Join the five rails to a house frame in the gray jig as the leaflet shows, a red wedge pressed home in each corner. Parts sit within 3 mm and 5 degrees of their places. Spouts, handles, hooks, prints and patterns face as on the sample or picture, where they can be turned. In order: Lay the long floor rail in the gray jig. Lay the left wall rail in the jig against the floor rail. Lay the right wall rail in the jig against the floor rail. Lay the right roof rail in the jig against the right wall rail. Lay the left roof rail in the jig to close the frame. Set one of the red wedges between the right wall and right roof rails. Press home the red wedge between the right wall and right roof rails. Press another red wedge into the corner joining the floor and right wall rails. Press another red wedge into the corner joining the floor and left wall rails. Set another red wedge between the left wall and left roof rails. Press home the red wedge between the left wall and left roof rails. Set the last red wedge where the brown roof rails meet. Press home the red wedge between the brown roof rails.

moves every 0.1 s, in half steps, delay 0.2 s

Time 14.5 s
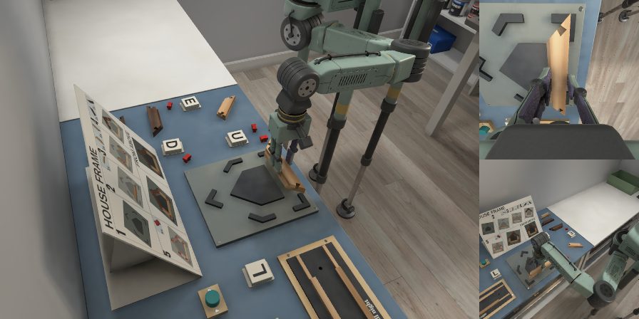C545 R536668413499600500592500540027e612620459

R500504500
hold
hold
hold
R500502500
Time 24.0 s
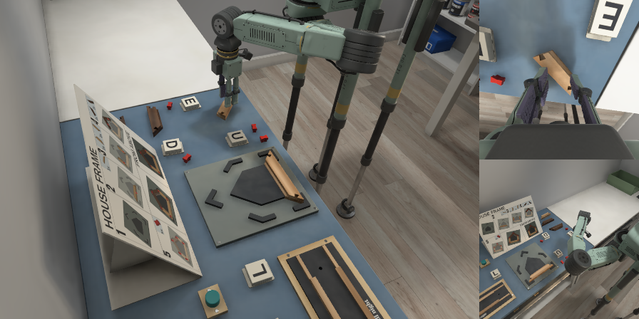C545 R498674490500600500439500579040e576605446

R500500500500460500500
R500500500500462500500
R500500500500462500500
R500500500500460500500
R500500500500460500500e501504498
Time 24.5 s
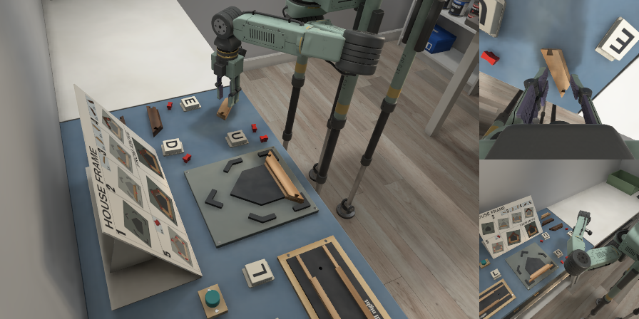C545 R498674490500600500415500552040e576605446

R500500500500462500500e499522491
R500500500500462500500
R500500500500460500500
R500500500500460500500
R500500500500462500500
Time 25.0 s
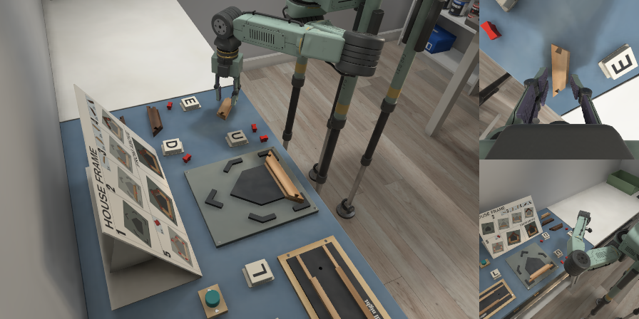C545 R498674490500600500402500519040e575606445

R500500500500462500500e501506498
R500500500500460500500e499524491
R500500500500460500500
R500500500500462500500
R500500500500460500500
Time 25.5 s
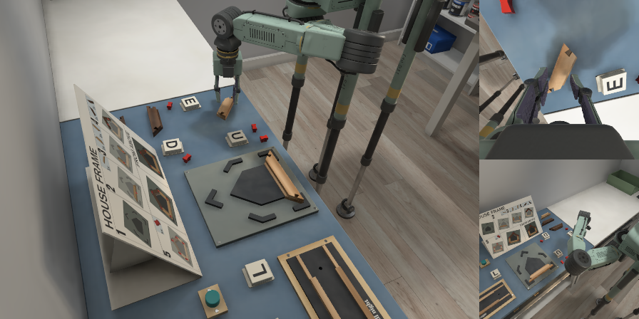C545 R498674490500600500402500483040e575607445

R500500500500460500500
R500500500500460500500
R500500500500462500500
R500500500500462500500
R500502500499460502500
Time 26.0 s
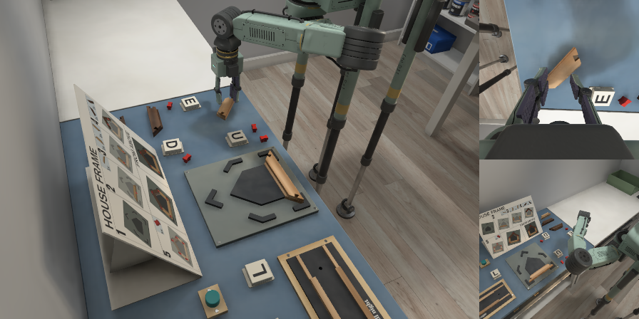C545 R498674490500600500414500449040e576603447

R500502500499460502500
R500500500500468500500e501478509
hold
hold
hold
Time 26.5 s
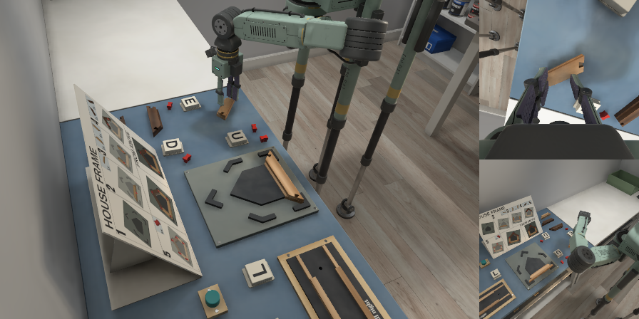C545 R497674490500600499434500425040e576598449

R500500500500506500500
R500500500502514501500
R500500500502522501500
R501500498500528500500
R500500500500530500500
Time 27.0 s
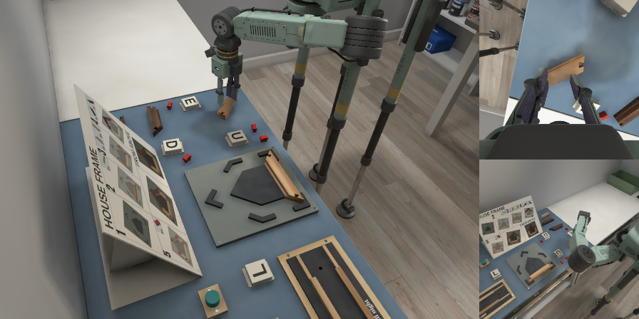C545 R497674490500600500430500429040e576600448

R500500500500530500500
R500500500500530500500
R500500500500532500500
R500502500500532500500
R500502500498532499500
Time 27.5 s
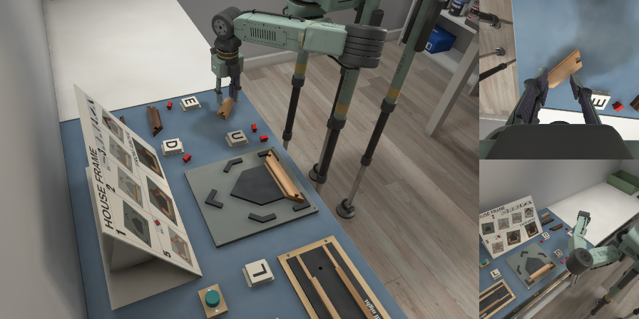C545 R498674490500600501413500450040e576604446

R500500500500534500500e497508497
R500500500500536500500
R500500500500536500500
R500502500500536500500
R498500499500534500500
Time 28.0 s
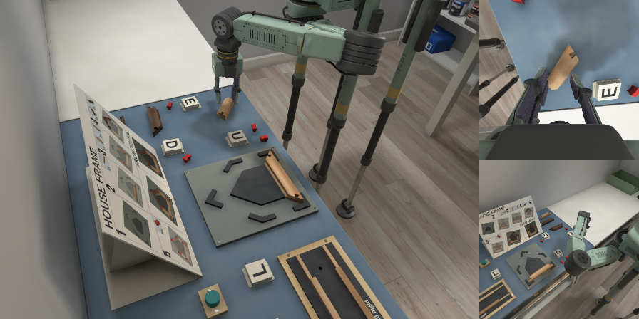C545 R498675490500600500402500480040e576608445

R498500499500534500500
R500500500500532500500
R502504501500528500500
R500516500500518500500
R500526500500508500500
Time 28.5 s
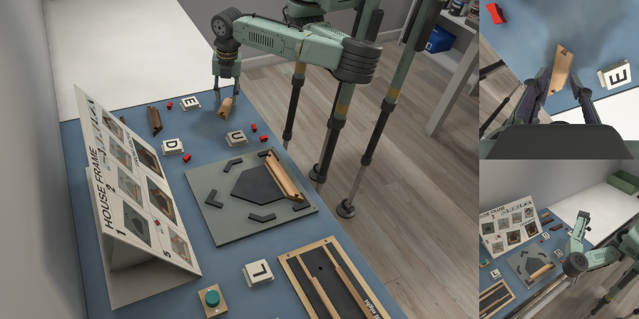C545 R497675490500600500401500510040e575612443

R500522500
R500512500500500500460
hold
R500502500
hold
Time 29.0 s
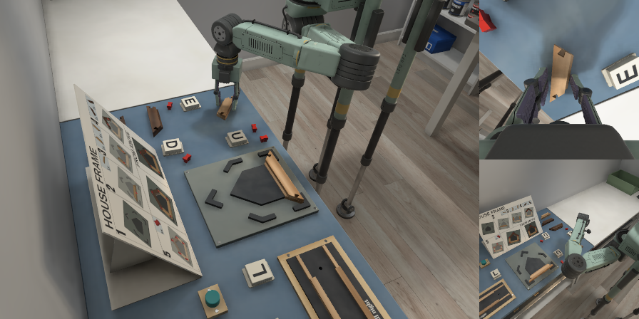C545 R497679490500600500401500516039e574614443

hold
hold
hold
hold
R500482500
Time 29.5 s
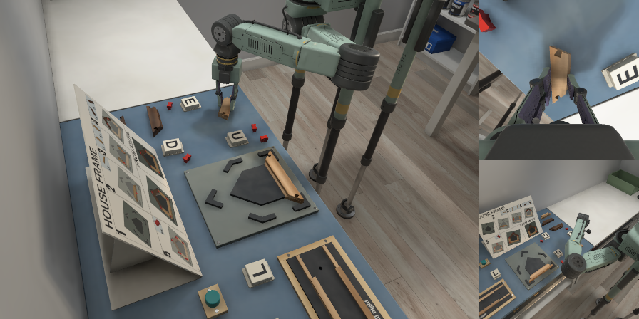C545 R497679490500600500401500516027e574614443

R501458498500502500500e506476508
R504432487500504500500
R512422470500508500500
R523440440500516500500
R532466414500524500500
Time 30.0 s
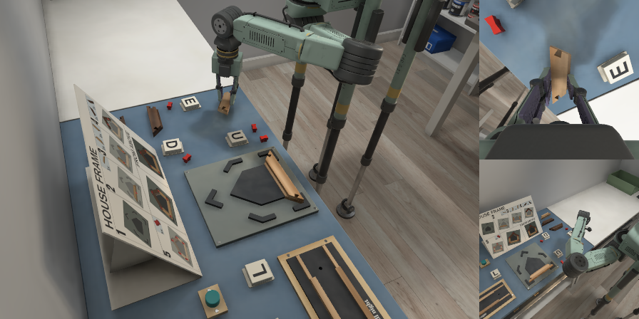C545 R498669489500600500402500518027e578610445

R536488400500528500500
R537496396498530499500e564534518
R537502396498530499500e560502528
R540502395498530499500e556498528
R539502397498528499500e544490527
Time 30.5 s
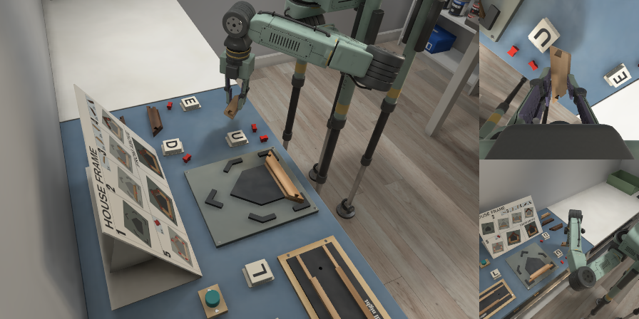C545 R506662466499600501408499540027e596617449

R538502394498528499500e536488524
R538500393498530499500e528498517
R540500395498530499500e518514508
R539502397498530499500e511514504
R536502398498528499500e510484509
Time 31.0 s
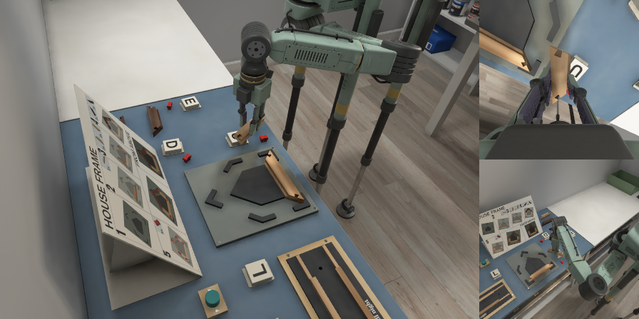C545 R516662439500600501422499562027e604618454

R537502396498530499500e501484504
R537500396498530499500e496494499
R538502394498530499500
R537502396498528499500
R536504400497528501500e480512485
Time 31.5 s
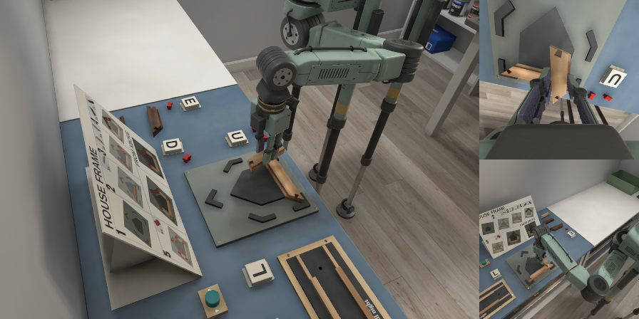C545 R527663409500600501443499582027e604617454

R534510406497526501500e476506484
R523524434496518499500
R511538466498510499500
R502534488498504499500
R501520496
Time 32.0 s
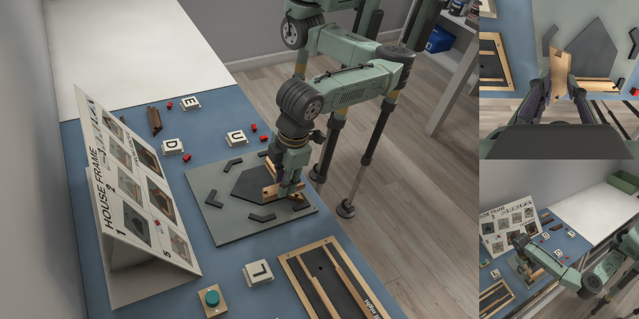C545 R534666390500600501459499591027e599621450

R500508500
hold
hold
hold
hold
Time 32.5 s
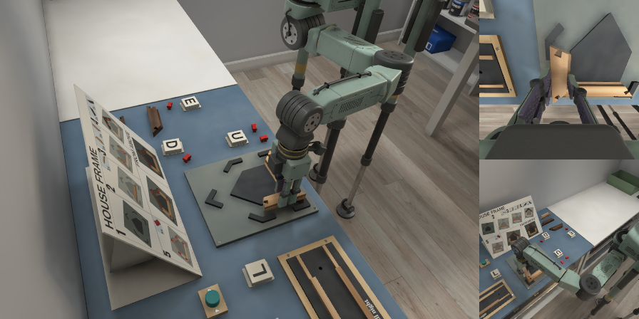C545 R534670389500600500460500592027e600622450

R497504501
R497508501500502500500
R498514499
R498518499
R500522500
R500520500
R500518500
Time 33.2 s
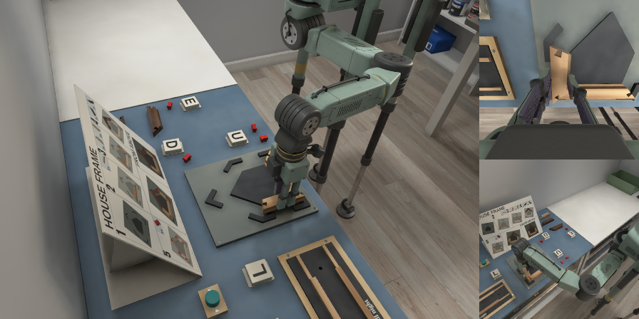C545 R534674389500600500461500592027e600625450

R500514500
R500508500
hold
hold
R500504500500500500513
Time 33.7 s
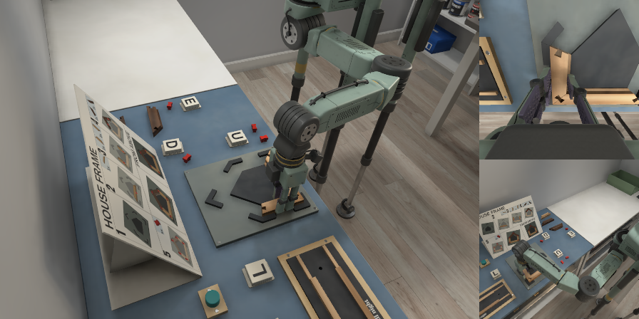C545 R534676389500600500461500592027e600626450

R500502500
hold
hold
hold
R500498500
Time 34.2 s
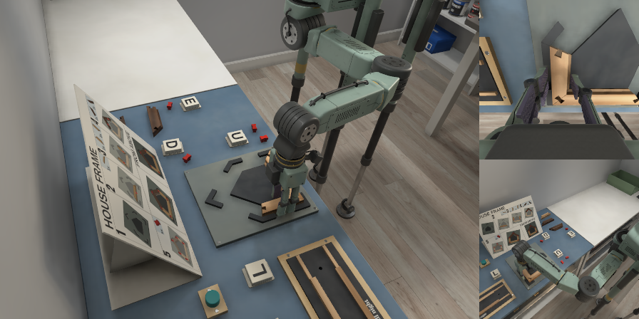C545 R534676389500600500461500592040e600626450

hold
hold
hold
R500482500
R497460503e496474501
R481438515500506500500e491462501
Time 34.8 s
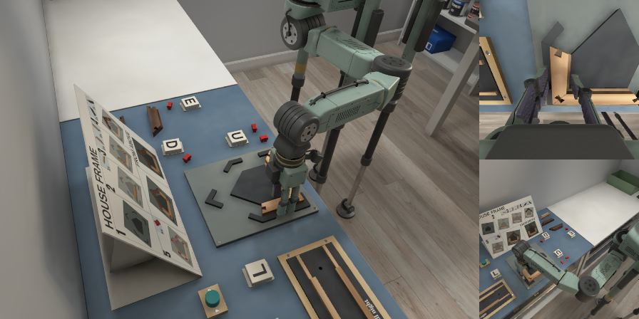C545 R534674389500600500460500592040e600626450

R462432528500514500500e480460496
R439452546500524500500
R425480558500528500500
R414496567500532500500e469496486
R414500567500532500500e461496484
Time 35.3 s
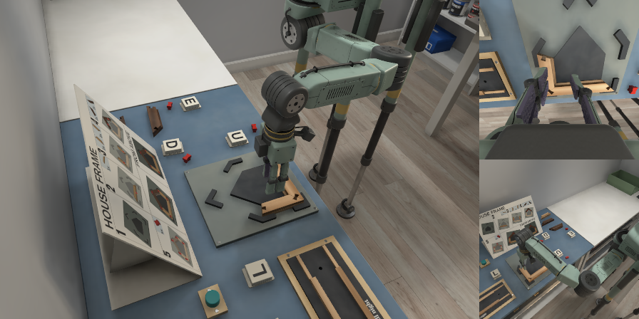C545 R522663398500600500475500597040e595619449

R414500565502532501500e455498482
R412500566502532501500e448500479
R414500565500530500500e447500481
R412500566500532500500e442496484
R415500563500530500500e440496485
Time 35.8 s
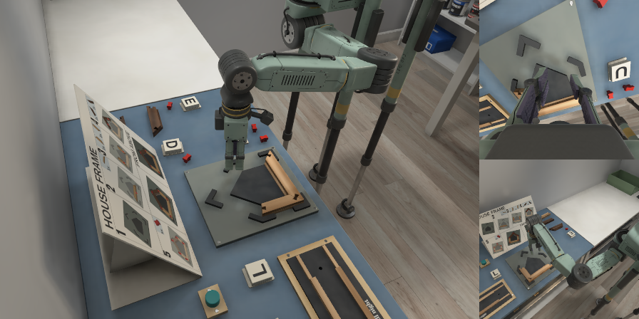C545 R500662416500600500503500600040e584618444

R414500565502532501500e433498485
R414500567501532503500e431500486
R414502567501532503500e428500490
R412500566500532500500e420496494
R412500565500532500500e417498497
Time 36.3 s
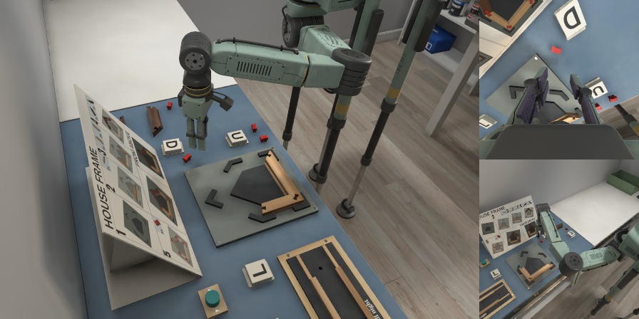C545 R477663433500600500531500595040e566617441

R412500560500532500500e416500501
R409500557499532502500e410502505
R407500548499530502500e408500511
R401500542499532502500e404498518
R399500533500532500500
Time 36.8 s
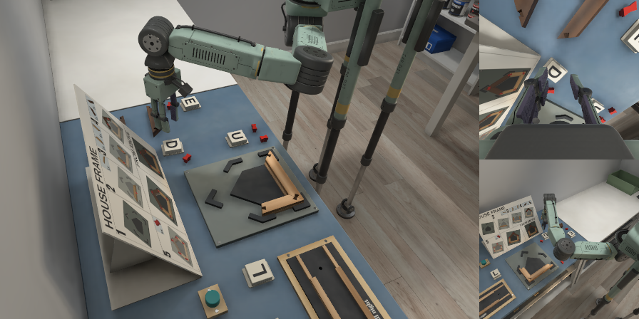C545 R453663448500600500557500582040e542617442

R397500526500530500500
R393500519499530502500
R393502512499530502500e401502546
R393500506499530502500e400498557
R394500502499528502500e401500567
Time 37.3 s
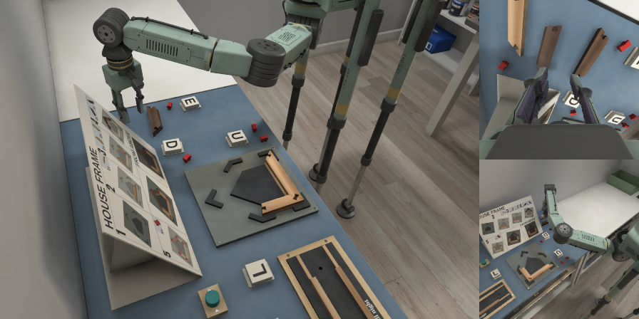C545 R426663455501600500578499563040e514617451

R396510503499528502500e397506579
R405520501499526502500
R437534501497518501500
R471542497
R491540495
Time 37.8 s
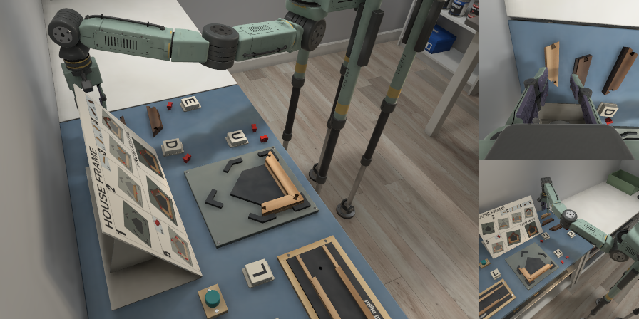C545 R402666456501600501590498543040e489620471

R499532497499500502500
R501520498
R501512498
R501506498
R500504500
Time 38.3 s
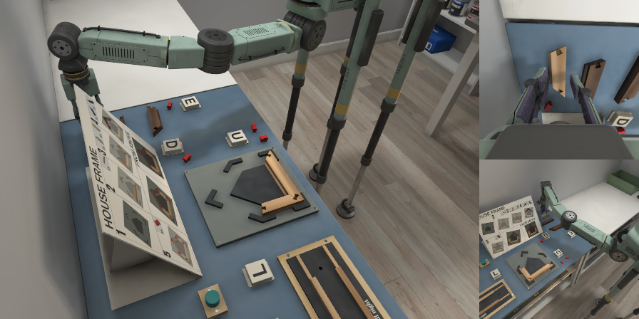C545 R401674456500600500591500542040e489623470

hold
hold
hold
R501508498
R501516496500498500500
R501522496
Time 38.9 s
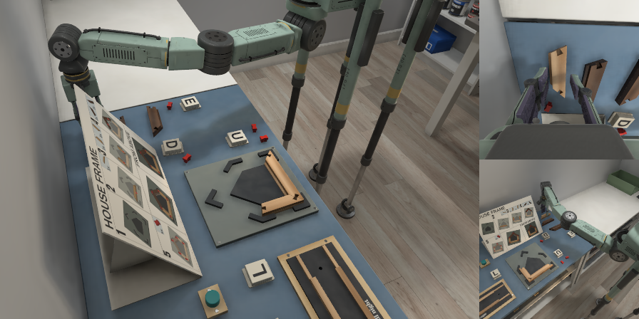C545 R401674456500600500591500542040e489624470

R501520498
R500514500
R500510500499500502460
hold
R501502498500500500500
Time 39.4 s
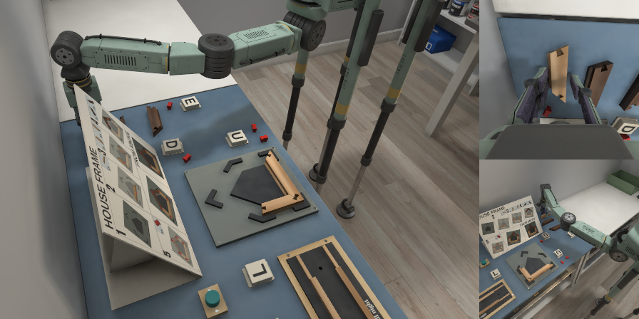C545 R401679455500600500590500543040e490626468

hold
hold
hold
hold
R500480500
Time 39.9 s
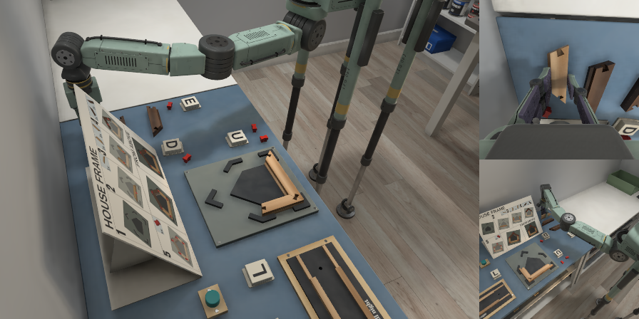C545 R401679455500600500590500543027e490627468

R502456501500498500500
R517428499500494500500e515458492
R537418495500486500500e536452474
R569438488500476500500e571464443
R597470487503466499500e596484423
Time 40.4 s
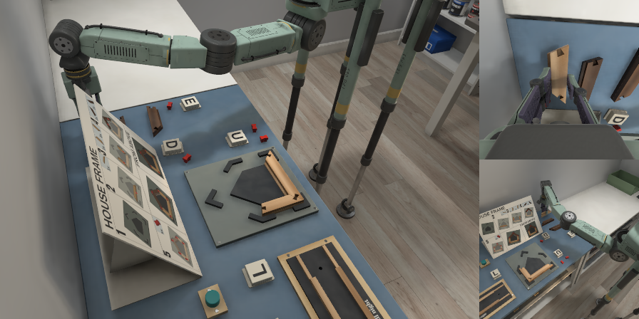C545 R404666455499600499588501547027e493619466

R610490484503460499500e609494421
R612498485503458499500e607498433
R610500484503460499500e604500445
R608502484503460499500e604498455
R608502484503460499500e604496464
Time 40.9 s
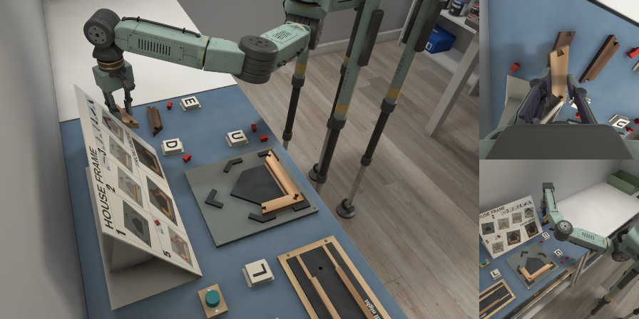C545 R431662451499600499567501574027e521617448

R609500482501460498500e603496472
R607500479501460496500e601498480
R608500476503460499500e605500485
R607500473503460499500e606500491
R606500471503460499500e601498498
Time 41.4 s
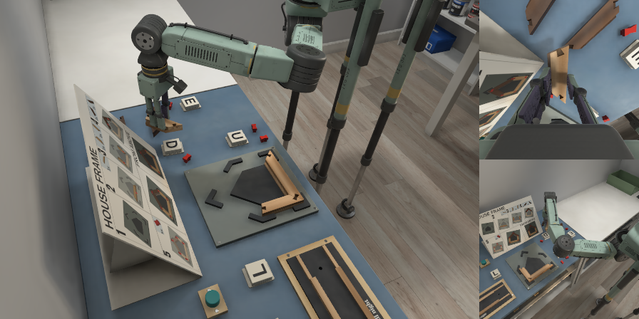C545 R459662446499600499537501593027e549616441

R604502470501458498500e601500505
R603500467501460498500e601500511
R605500466503460499500e601500517
R606500462502460501500
R602500463500460500500
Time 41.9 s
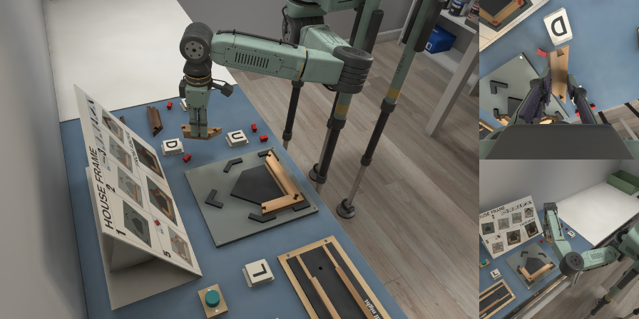C545 R487662438500600500501500600027e576616443

R602502463501460498500
R602502463501460498500e587498538
R597508466501462498500
R567522475501474498500
R536538486501486498500
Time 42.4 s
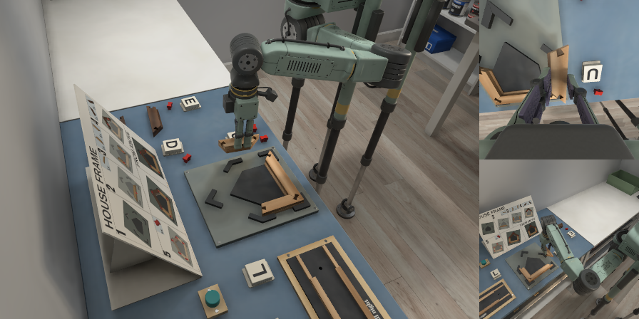C545 R513663429499600500466500594027e600617451

R512534495
R503520499
R500508500
R500504500
hold
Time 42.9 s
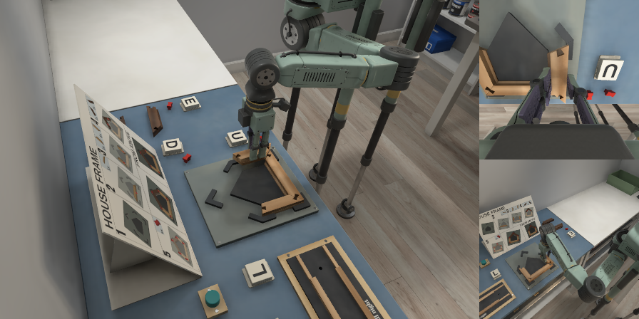C545 R518670427500600500460500592027e603621453

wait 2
R500502500
R500506500
R500514500
R500520500
R500522500
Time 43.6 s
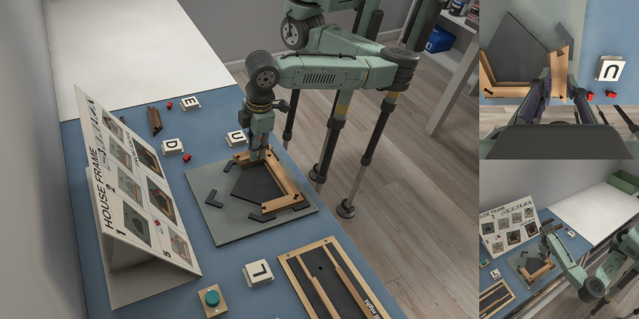C545 R518671427500600500460500592027e604622453

R500520500e504504501
R500518500
R500514500
hold
hold
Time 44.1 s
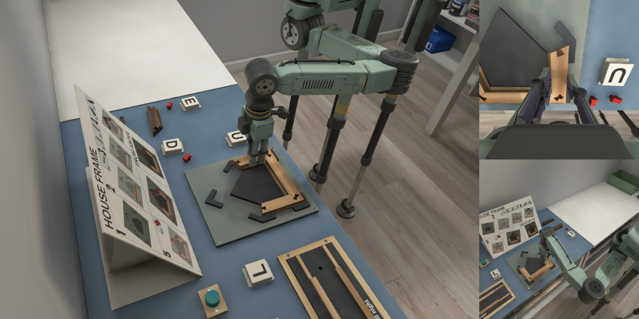C545 R518676427500600500460500592027e604624453

R500502500500500500513
R500500500
hold
hold
hold
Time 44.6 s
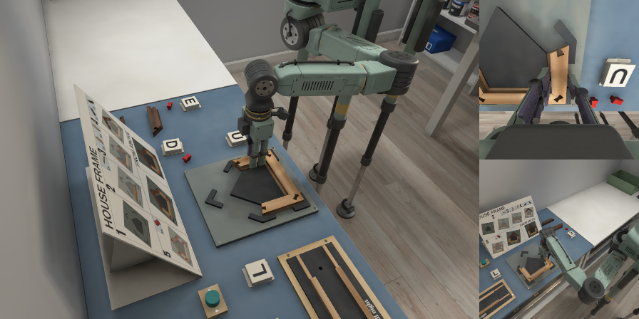C545 R518676427500600500460500592040e604624453

hold
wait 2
R500482500
R495460503500498500500
R482440511499490502500
R464434520500480500500e471458491
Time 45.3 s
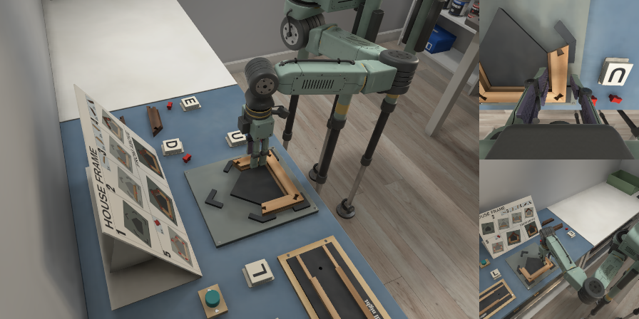C545 R518672427500600500460500592040e604622453

R447454529500470500500e458454487
R434478536500464500500
R433496540500462500500
R434498538500464500500
R433500540502464501500
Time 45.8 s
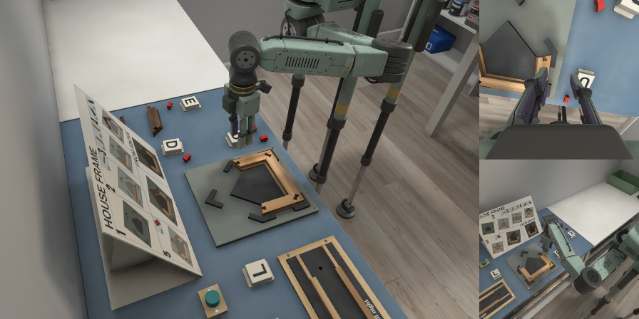C545 R504663434500600500437501578040e593613449

R431500539502462501500e442476486
R434500538500462500500
R434500538499462502500
R433500540499462502500
R434500538499462502500
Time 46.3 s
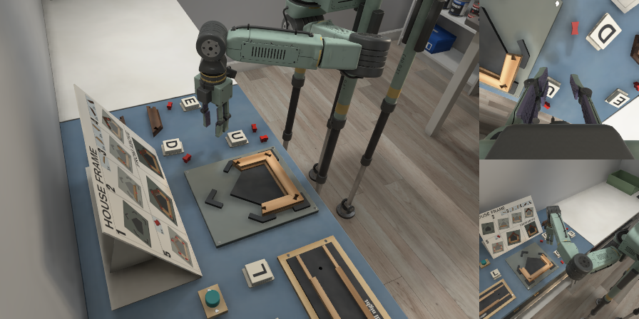C545 R487663445501600500415500553040e577607445

R433500540500462500500e434478498
R433500540500462500500e428496494
R432498537499464502500e430514490
R434500538501464503500
R433500540502462501500
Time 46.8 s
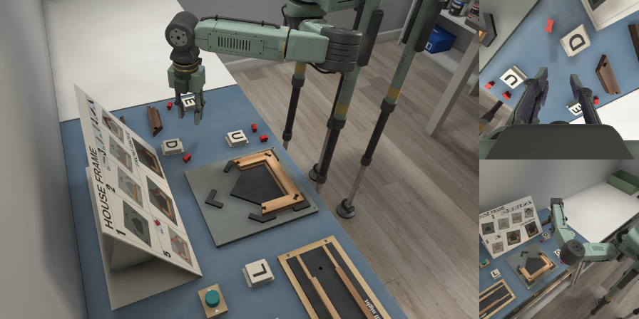C545 R469662455500600500402501521040e559606443

R434500538500462500500
R431500539499462502500
R434502538499462502500e434502510
R436510536500464500500e432520508
R439520535500466500500e434522510
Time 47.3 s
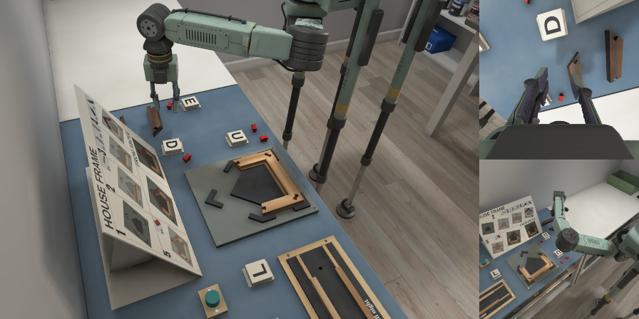C545 R451663465500600500401500487040e540605445

R459534525499476502500
R480540510499488502500
R495538503
R499530502
R500520500
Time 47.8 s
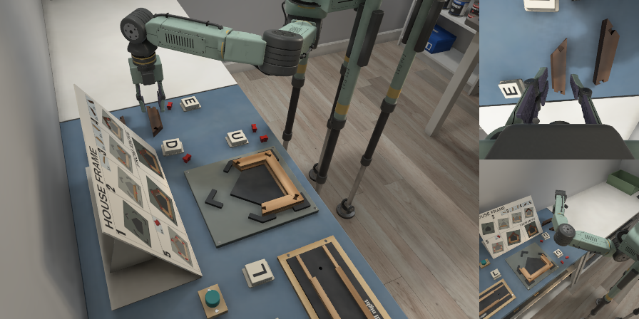C545 R442671470500600500405500469040e529610446

R500512500
R500506500
R500504500
hold
hold
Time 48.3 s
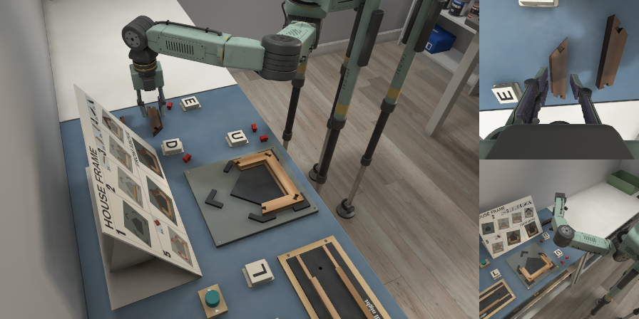C545 R442674470500600500405500469040e529612446

hold
R501508498
R501516498500498500500
R501522498
R500522500
R500516500
R500508500500500500460
